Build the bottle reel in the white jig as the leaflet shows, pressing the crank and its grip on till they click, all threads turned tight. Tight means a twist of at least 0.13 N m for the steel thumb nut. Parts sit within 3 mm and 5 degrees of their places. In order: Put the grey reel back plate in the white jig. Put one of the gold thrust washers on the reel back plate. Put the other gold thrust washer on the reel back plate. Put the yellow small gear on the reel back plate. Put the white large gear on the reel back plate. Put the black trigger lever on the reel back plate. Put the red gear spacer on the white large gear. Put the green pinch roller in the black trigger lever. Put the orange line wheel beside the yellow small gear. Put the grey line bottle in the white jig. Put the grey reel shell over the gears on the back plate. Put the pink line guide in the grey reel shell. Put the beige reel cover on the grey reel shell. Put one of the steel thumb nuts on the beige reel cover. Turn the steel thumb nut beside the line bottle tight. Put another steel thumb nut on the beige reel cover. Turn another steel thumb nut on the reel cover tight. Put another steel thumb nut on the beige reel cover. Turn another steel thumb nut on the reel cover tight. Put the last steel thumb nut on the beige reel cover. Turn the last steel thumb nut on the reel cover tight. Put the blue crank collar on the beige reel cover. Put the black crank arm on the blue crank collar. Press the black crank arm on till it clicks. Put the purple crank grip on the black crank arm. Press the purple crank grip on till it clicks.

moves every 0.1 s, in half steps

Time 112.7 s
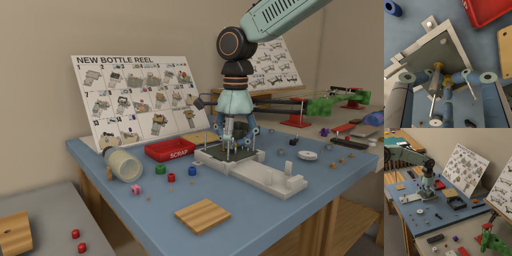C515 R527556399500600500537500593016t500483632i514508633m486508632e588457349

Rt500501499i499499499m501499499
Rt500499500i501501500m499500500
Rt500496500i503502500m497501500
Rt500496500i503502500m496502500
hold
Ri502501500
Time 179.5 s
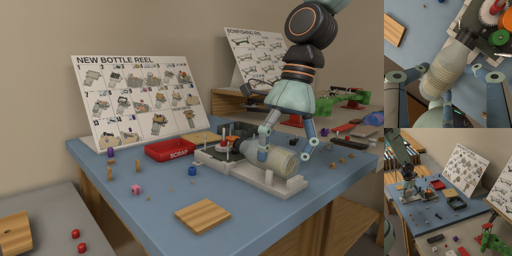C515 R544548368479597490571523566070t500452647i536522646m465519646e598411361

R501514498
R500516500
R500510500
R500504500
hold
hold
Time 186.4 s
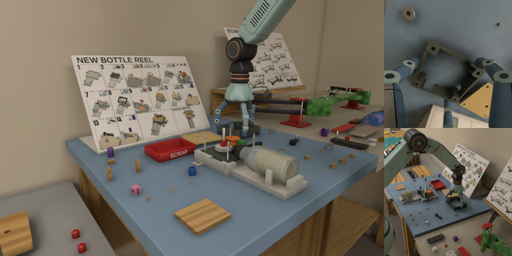C515 R538556451500600500422500437115t500433647i558532647m445532646e580437399

Rt500507501i489495501
hold
hold
R500474500
R500446500500502500500
R499430497500504500500
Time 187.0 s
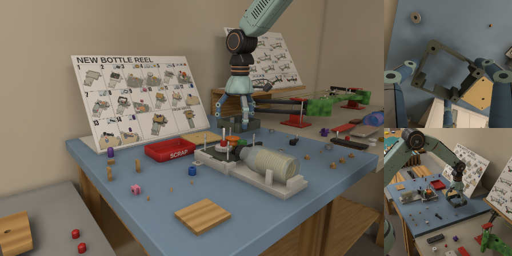C515 R538549451500600500421500438113t500434647i557532647m445531646e582435397

R500428493498510499500
R496428481498530499500
R491436466500554500500
R489454453500572500500
R488472448498582499500
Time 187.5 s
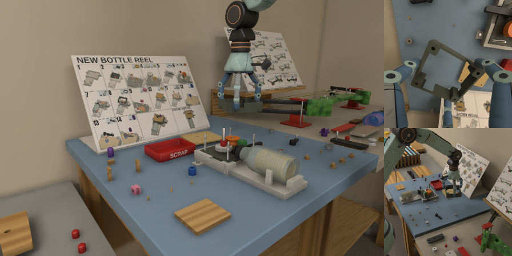C515 R536533442500600500402500479113t500434647i557532647m445531646e586426387

R488486448497586501500
R486494447499590502500
R487498445500590500500
R487500445498590499500
R486500444497590501500
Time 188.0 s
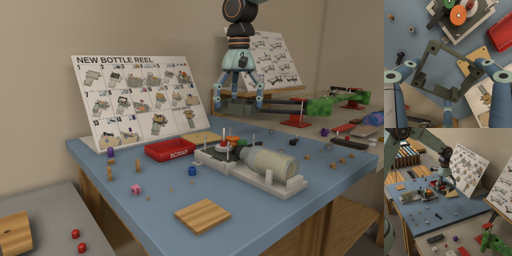C515 R533532427501600500420501559113t500434647i557532647m445531646e587421380

R486500444499590502500
R487500445500590500500
R486500447498588499500
R486500447497588501500
R487500445499590502500m511496501
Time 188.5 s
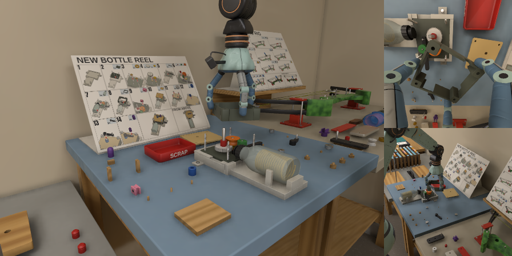C515 R529532412501600499492501600113t500434647i557532647m445531646e588419373

R487500445500590500500
R487498445498588499500
R486500447498588499500
R488506448500586500500
R490522459500568500500
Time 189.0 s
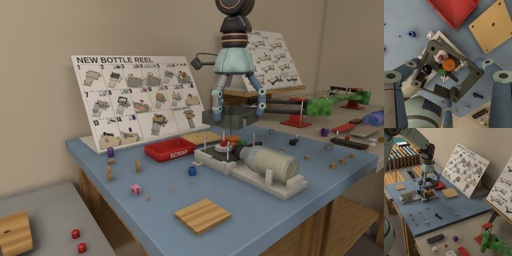C515 R526533397501600500567499574113t500434647i557532647m445531647e587417368

R494532472500546500500
R497524486498524499500
R498508496499508502500
R500500500
hold
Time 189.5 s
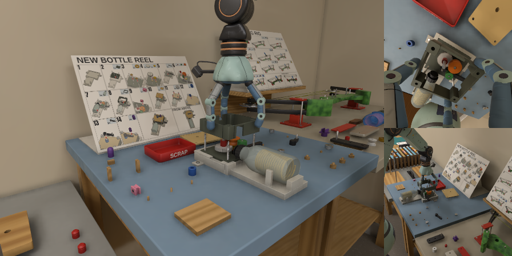C515 R525537395501600499578500562113t500434647i557532647m445531647e585418368

hold
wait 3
R500506500
R501512503498502499500
R501514503
R500514500
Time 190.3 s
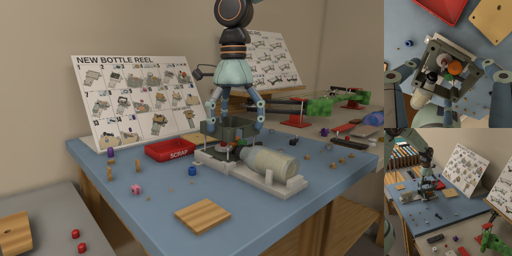C515 R525539395501600498579500562113t500434647i557532647m445531647e584419369

hold
hold
R500500500
hold
R500504500
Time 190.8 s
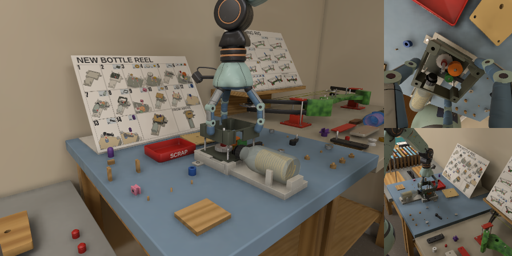C515 R525540395501600498579500562113t500434647i557532647m445531647e583419369

R500518500
R500536500
R500544500
R500540500
R500526500
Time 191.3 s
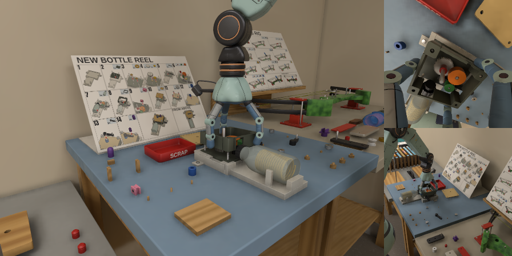C515 R525549395502600498579500562112t500435647i557531646m445530647e579422372

Rt500504501i489497502m512498501
hold
R502504501
R502502501
R502490501
R502478501
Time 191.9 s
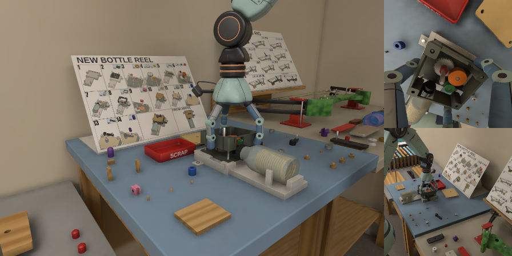C515 R525548395502600498579500562112t500435647i557531647m446530647e579422372

R502470501t500503500i488498501
R500466500m511498500
R500466500
R500468500
R500468500
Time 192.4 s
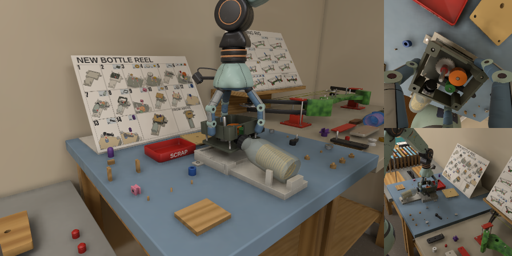C515 R525540395501600498579500562112t500436647i557532647m445531647e583419369

R500468500
R500480500t500502500
hold
hold
Ri489498500
hold
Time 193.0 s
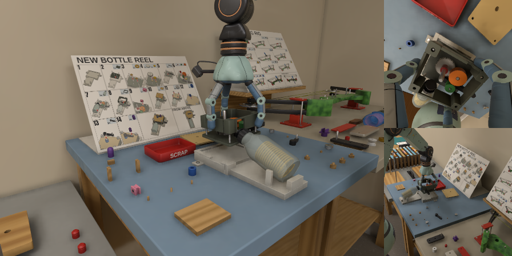C515 R525537395501600498579500562112t500436647i557532647m445531647e585418368

hold
R500500500499500502500m512498501
R500504500498500503500t500501500
R500510500496500502500
R500514500495500504500
